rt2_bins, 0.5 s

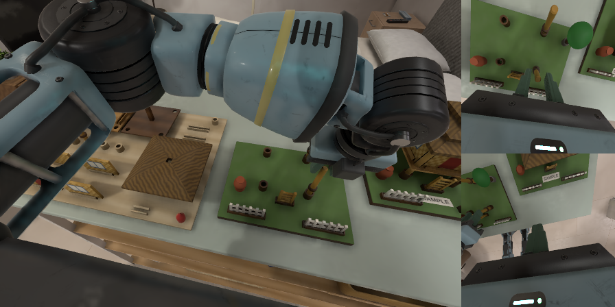R 421 -351 279, 0 -1 -100, -1 -100 1, 0. L 458 -124 133, 28 0 -96, 0 -100 0, 28. Base. Head 11 51. Camera 195 15 465, 61 13 -78, 20 -98 0

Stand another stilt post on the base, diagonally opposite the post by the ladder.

0 128 128 128 128 128 128 255 131 163 163 128 128 130 182 128 128 128 128 128
